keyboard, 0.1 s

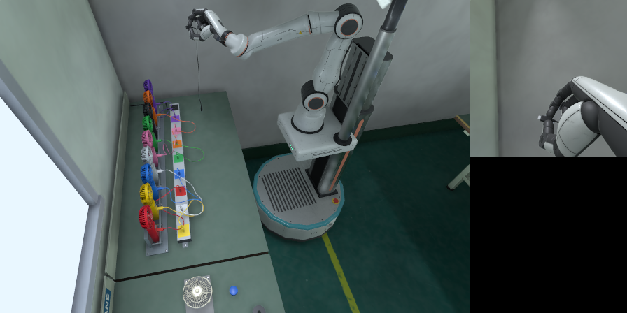R -217 611 1262, -88 39 28, -4 -65 76, 0, tips 25 54 153, 27 82 157, 10 64 89, -15 61 79, -31 60 72. Base. Camera 1137, -1 77 64, 100 1 0

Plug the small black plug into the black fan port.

> a8 f19 k4 e1 l2
